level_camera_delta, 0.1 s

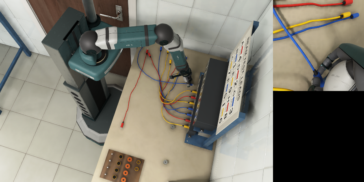R 344 1566 679, 36 73 -58, 22 54 81, 2, tips 19 34 106, 18 57 108, 7 45 62. Base. Camera 2420, 0 93 38, 100 1 0

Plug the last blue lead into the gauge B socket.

R510504498500501500498t501515493i504485490m500500500
